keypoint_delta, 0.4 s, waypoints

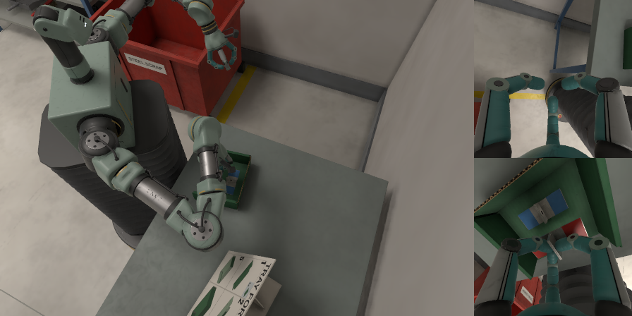R -105 953 495, 6 100 -3, -96 5 -26, 1, tips 0 -7 132, 11 6 131, -5 2 132. L -71 890 924, 36 87 -35, 18 -43 -88, 30, tips 0 23 133, 20 -11 133, -20 -12 133. Base. Camera 1867, -3 87 50, 100 4 0

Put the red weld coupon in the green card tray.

R496549501493501502501501504t500510492i486492488m516492486 L500500500501498496499502504t500501500i500500500m500500500 B500500500
